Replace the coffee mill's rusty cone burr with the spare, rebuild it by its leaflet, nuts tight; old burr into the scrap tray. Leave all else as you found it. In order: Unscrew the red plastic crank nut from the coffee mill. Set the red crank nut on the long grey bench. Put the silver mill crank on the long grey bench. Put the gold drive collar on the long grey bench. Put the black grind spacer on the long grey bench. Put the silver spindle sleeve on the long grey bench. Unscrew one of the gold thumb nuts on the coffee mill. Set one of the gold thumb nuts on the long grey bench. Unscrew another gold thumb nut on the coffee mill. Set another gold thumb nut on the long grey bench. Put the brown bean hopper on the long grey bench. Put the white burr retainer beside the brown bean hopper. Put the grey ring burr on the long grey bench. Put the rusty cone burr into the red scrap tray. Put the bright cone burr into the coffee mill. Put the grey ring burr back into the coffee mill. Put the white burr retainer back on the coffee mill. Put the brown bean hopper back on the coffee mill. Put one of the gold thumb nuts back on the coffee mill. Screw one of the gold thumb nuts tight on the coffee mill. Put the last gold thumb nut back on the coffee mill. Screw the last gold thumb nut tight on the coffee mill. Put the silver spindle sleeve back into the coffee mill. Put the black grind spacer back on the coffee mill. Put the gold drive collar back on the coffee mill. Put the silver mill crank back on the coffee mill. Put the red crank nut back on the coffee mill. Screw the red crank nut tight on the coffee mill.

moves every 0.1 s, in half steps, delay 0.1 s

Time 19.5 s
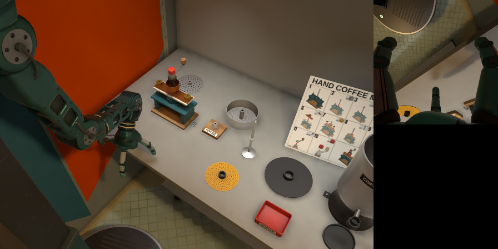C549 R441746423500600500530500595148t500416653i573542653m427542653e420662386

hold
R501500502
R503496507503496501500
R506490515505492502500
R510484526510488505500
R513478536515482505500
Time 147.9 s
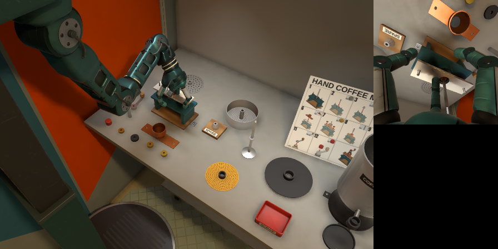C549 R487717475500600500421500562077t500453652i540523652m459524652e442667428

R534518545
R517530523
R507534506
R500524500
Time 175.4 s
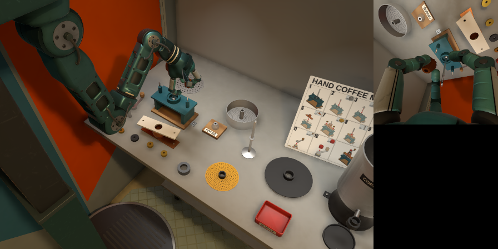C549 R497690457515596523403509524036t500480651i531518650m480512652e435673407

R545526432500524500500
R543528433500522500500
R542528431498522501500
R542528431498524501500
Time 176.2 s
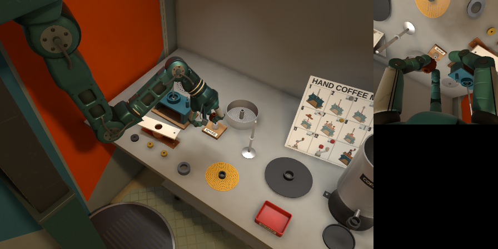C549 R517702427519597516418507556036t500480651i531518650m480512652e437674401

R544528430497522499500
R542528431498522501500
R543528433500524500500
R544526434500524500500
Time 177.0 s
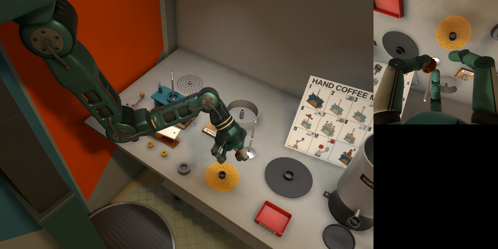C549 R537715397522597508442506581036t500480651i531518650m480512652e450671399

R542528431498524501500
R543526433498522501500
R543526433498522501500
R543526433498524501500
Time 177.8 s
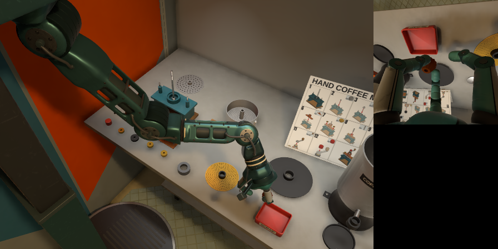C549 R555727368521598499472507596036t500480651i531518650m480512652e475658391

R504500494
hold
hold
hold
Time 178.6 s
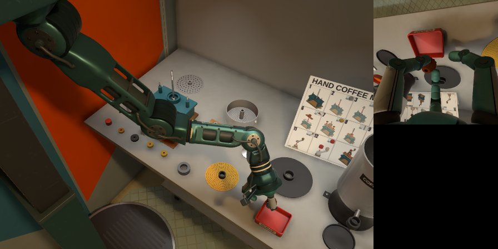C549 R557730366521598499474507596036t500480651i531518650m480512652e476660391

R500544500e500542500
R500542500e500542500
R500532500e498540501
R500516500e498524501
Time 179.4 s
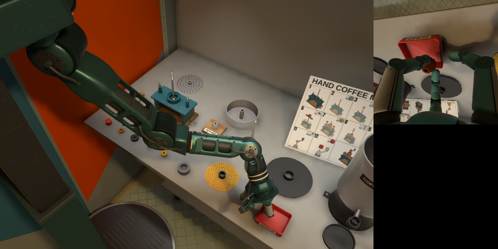C549 R557741367521598499474507596036t500480651i531518650m480512652e476670391

R499522496499502498500
R498544494499504498500
R499544496500504500500
R500532500
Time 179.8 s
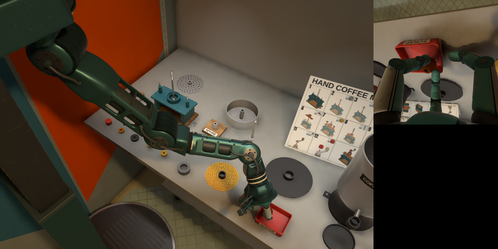C549 R556747366521598498476507597036t500480651i531518650m480512652e479667390

R500524500
R498516501
R500506500
hold
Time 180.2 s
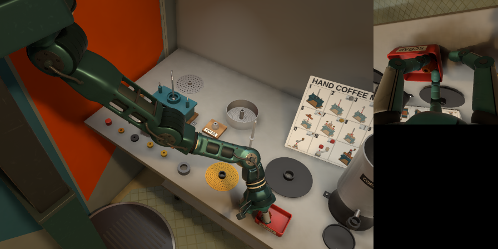C549 R556752366521598498476507597036t500480651i531518650m480512652e482665390

hold
R500500500
hold
hold
Rt500497501i501501502m499500500
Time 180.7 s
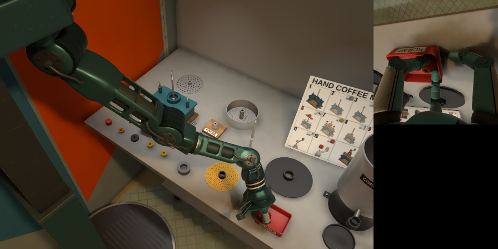C549 R556752366521598498476507597036t500480651i531518650m480512652e482665390

Ri497498502
Ri493496502
Ri491495501
R500496500t500497500m498501500
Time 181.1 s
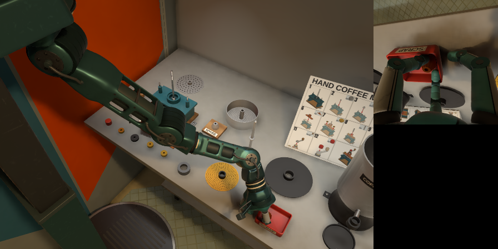C549 R556752366521598498476507597035t500477652i526515652m479512652e482665390

R500474500
R497448499
R492438496
R488438490
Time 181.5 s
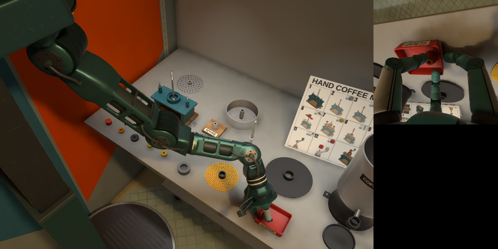C549 R556742365522598498476508597035t500474652i523513652m478513652e476670391

R484452485
R483468483
R489482489
hold
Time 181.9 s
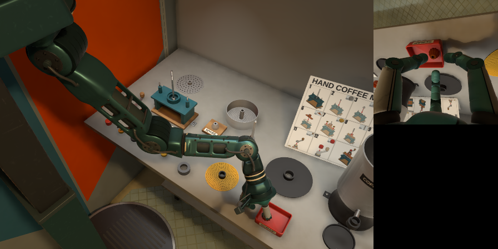C549 R553734362521598498476507597035t500474652i523513652m478513652e471673390

hold
hold
hold
R500490500e500490500
R500472500e500472500
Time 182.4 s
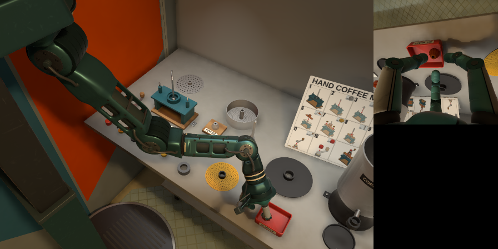C549 R553733362521598498476507597035t500474652i523513652m478513652e471673390

R500458500e500460500
R500454500e500458500
R498458501e500460500
R500466500e500460500
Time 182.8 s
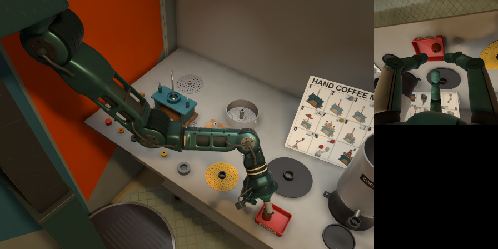C549 R553724362521598498476507597035t500474652i523513652m478513652e471664390

R500484500e500474500
hold
hold
R500498500
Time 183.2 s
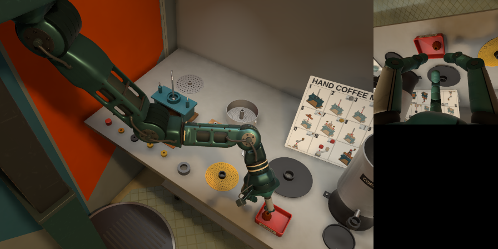C549 R553722362521598498476507597035t500474652i523513652m478513652e471660390

hold
R499500503t500498500i502501500m498501500
R492502529498490501500t500492500i506504500m493504500
R483502564497478503500t500492500i507504500m493504500
R475504588498472505500
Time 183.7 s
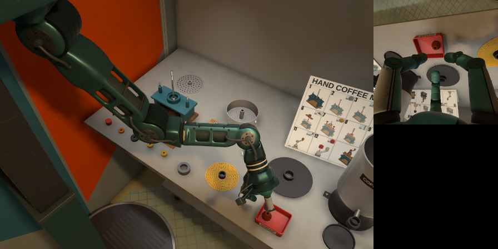C549 R552722367521598498471508595044t500469652i526515652m474515652e468663392

R473506600498468505500
R472506602498466505500
R474506602498466507500
R476506601498466507500
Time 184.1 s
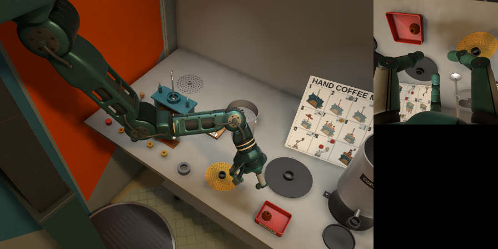C549 R545723388517599500449509585052t500466652i530517653m471517652e460667399

R476506601498466505500
R474506602498468505500
R472506602498468507500
R472506602498466507500
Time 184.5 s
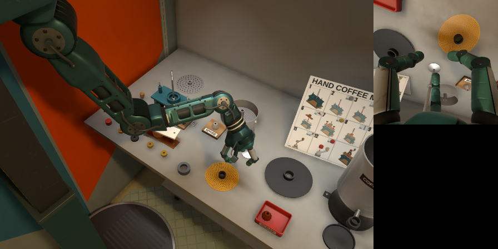C549 R539724411512599501429508570052t500466652i530517653m471517652e456668405

R473506600498466505500
R474506602498466505500
R474506602498466507500
R474506602498468507500
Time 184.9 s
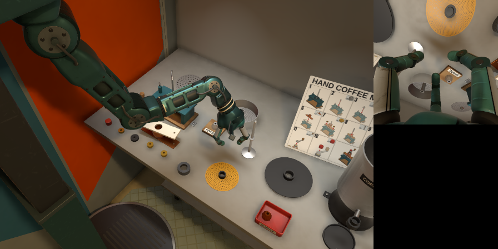C549 R533726433508600501413506549052t500466652i530517653m471517652e454668412

R476506601498468507500
R475510599498466507500
R476516596498466505500
R480536578500472504500
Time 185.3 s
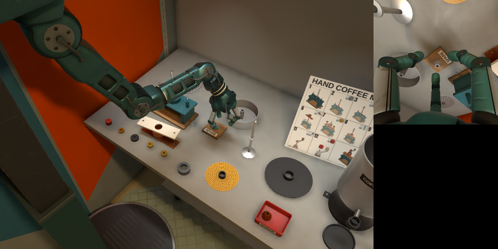C549 R527728455502600500403502525052t500466652i530517653m471517652e456664421

R485556557501482504500
R492562531501492502500
R498556511
R501536502
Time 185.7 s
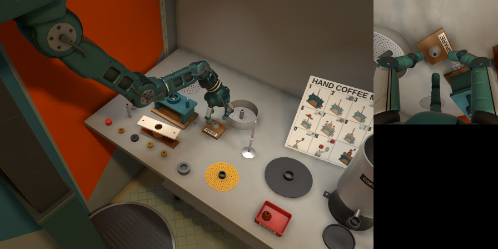C549 R524739465500600499401500514052t500466652i530517653m471517652e460660427

R500514500
hold
hold
R501520497
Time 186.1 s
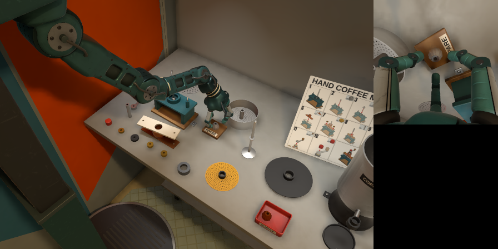C549 R524743465500600500401500514052t500466652i530517653m471517652e461660428

R503540497
R504538499
R502526499
R500514500
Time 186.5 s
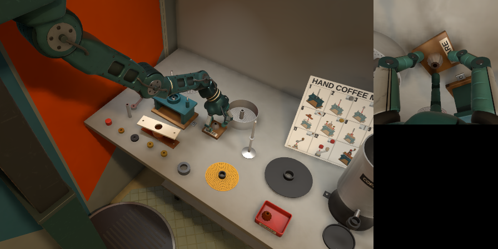C549 R525749465500600500401500514052t500466652i530517653m471517652e466654432

R498504501
hold
hold
Rt500502500i498499500m501499500
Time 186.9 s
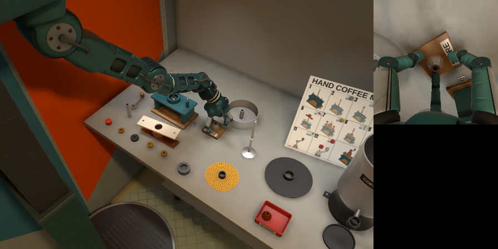C549 R524750465500600500401500514051t500466652i530517652m471517652e467654433

Rt500504500i496498500m503498500
Rt500504500
Rt500504500i496498500m503498500
Rt500504500i496498500m503498500
Rt500504500
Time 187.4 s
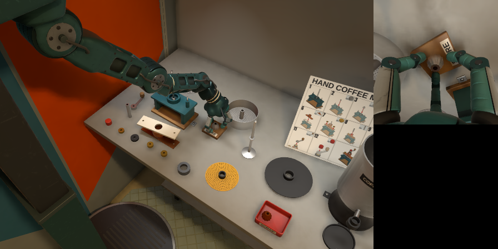C549 R524750465500600500401500514044t500471652i527515652m474515652e467654433

Rt500504500i496498500m503498500
Rt500504500m503498500
Rt500504500i496498500
Rt500504500m503498500
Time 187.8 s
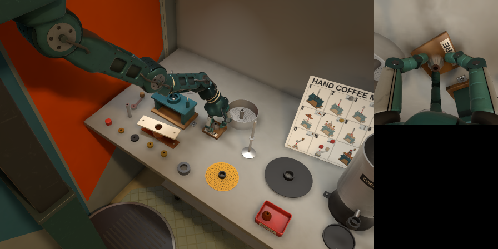C549 R525750465500600500401500514035t500476652i523513652m477513652e467654433

Rt500505500i496498500
Rt500499500i501500500m503498500
Rm501500501
Rt500505498i495497498m504498498
Rt500509497i490494497m507496497
Rt500512496i487492495m511493495
R499498498t500510496
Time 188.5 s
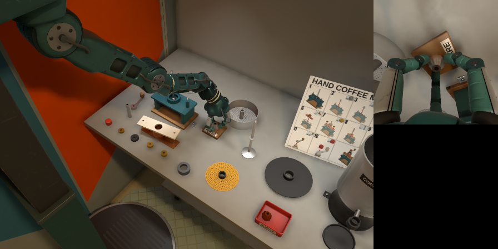C549 R525750465500600500401500514030t500478652i521512652m480512652e467654433

R497480499
R498458501m511494495
R496444501
R489428506
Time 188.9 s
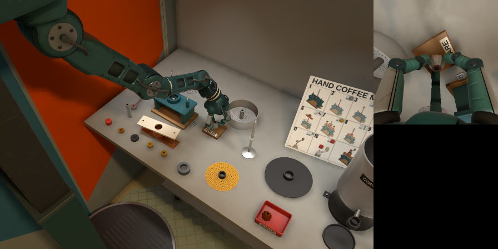C549 R524744465500600500401500514029t500479652i521512652m480511652e460660428

R480412510
R471404515
R463406520
R457408527
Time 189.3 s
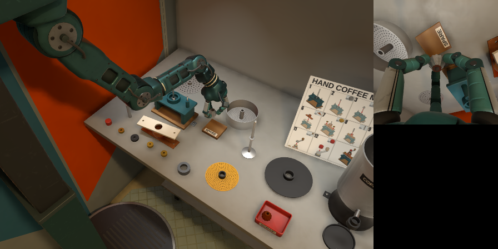C549 R519725468501600500401501514029t500479652i521512652m480511652e453664424

R453412528
R451414529i487494494m511494495
R451414529
R446416533
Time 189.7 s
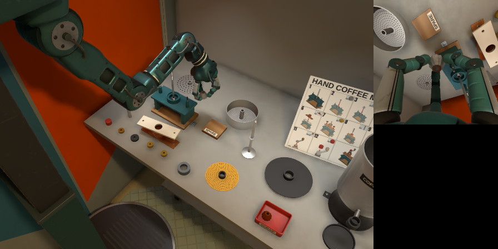C549 R509706474501600500401501514029t500479652i521512652m480511652e450665427

R441424535i487494494m511494495
R430436541i487494494m511494495
R423448546i487494494m511495495
R423466546i487494494m511495495
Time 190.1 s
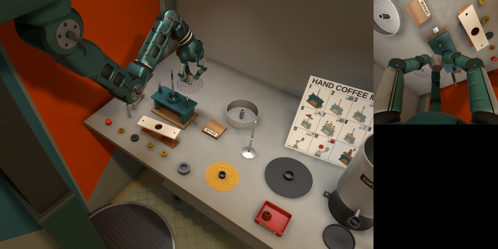C549 R495691481501600500401501514029t500479652i521512652m480511652e446663434

R431482543i487494494m511495495
R448502532i487494494m511495495
R468520518i487495494m511495495
R486522507i487495494m511495495
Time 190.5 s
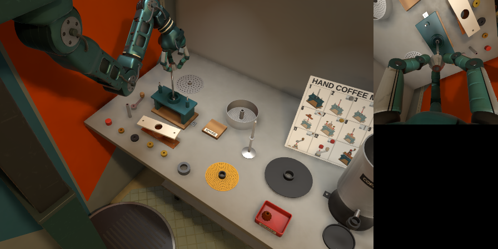C549 R481689489501600500401501514029t500479652i521512652m480511652e441662437

Ri487495494m511495495
Ri487495494m511495495
Ri487495494m511495495
Ri487495494m511495495
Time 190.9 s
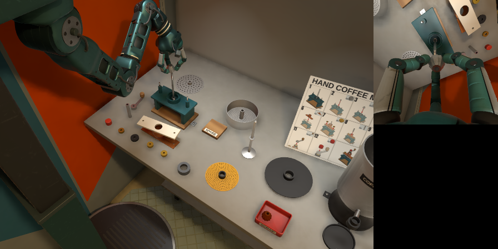C549 R480691490500600500401500514029t500479652i521512652m480511652e441662437

R503500501i487495494m511495495
R505500502502500499500i486495494m511495495
R505500502i486495494m511495495
R503504501i486495494m511495495
R500508500i486495494m511495495
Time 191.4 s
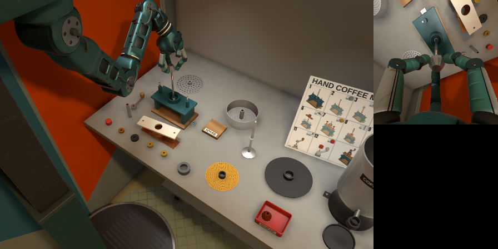C549 R481691490500600500401500514029t500479652i521512652m480511652e441662437

R499510498i486496494m511495495
R500508500i486496494m511495495
Ri486496494m511495495
Ri486496494m511495495
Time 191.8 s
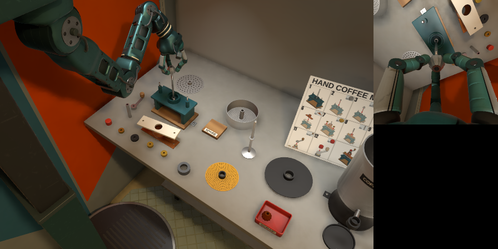C549 R481693490501600500401500514029t500479652i521512652m480511652e441663436

Ri486496494m511495495
R499500498i486496494m511495495
R499514498i486496494m511495495
R500532500i486496494m511495495
R500542500i486496494m512495495
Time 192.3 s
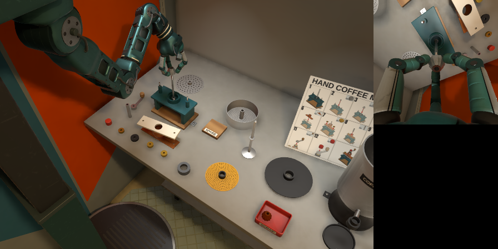C549 R481697490501600500401500514029t500479652i521512652m480511652e440663435

R500544500i486496494m512495495
R499536498i486496494m512495495
R500522500i486496494m512495495
R500510500i486496494m512495495
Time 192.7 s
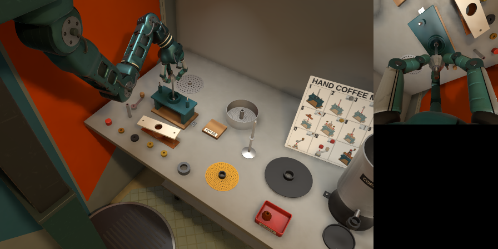C549 R481704490500600500401500514029t500479652i521512652m480511652e439665433

Ri486496495m512495495
Ri486496495m512495495
Ri486496495m512495495
R500500500i485496494m512495495
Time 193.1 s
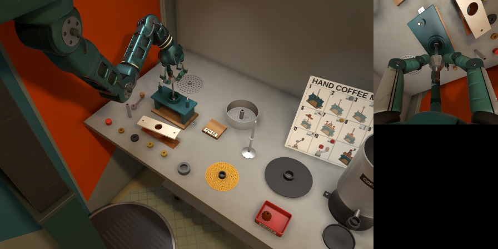C549 R481705490501600500401500514029t500479652i521512652m480511652e439665433

R500512500i485496494m512495495
R500528500i485496494m512495495
R499536498i485496494m512495495
R500536500i485496494m512495495
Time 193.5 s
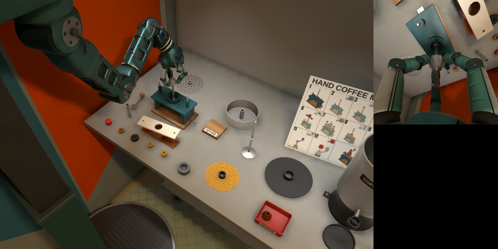C549 R481710490500600500401500514029t500479652i521512652m480511652e439665432

R500536500i485496494m512495495
R500536500i485496494m512495495
R500524500i485496494m512495495
Rt500508497i485497494m512495495
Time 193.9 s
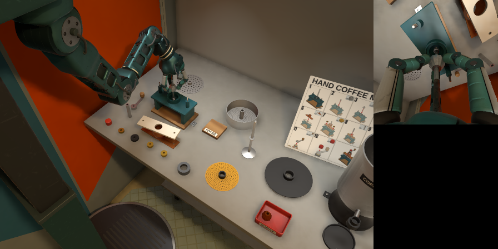C549 R481717490500600500401500514029t500479652i521512652m480511652e439666431

Ri485497494m512495495
Ri485497494m512495495
Rt500507497i488497495m511496496
Rt500503499i495499498m504498498
Rt500499500i501500500m499500500
Rt500499500
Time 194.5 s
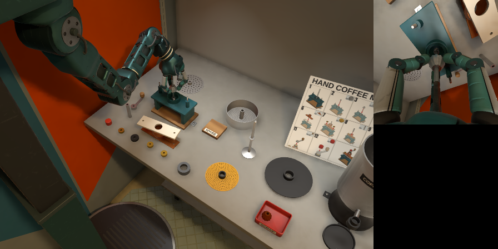C549 R481717490501600500401500514031t500478652i522513652m480512652e439666431

Rt500498500i501501500m499501500
Rt500493500i504503500m495503500
Rt500488500i509505500m490506500
Rt500485500i513508500m486508500
